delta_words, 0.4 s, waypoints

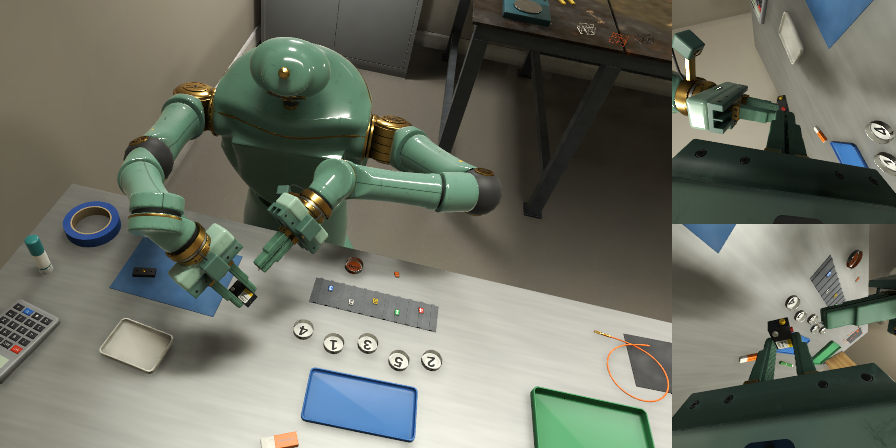R -82 764 527, 59 80 -7, 60 -39 70, 24. L -52 754 588, -60 39 -70, 60 80 -8, 2. Camera 908, 8 73 68, 99 -10 0

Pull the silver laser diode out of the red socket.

R down 2 away 1 tipnear 1 ccw 1 close 9 L right 4 down 2 near 1 tipaway 4 ccw 1 tipleft 2 close 2
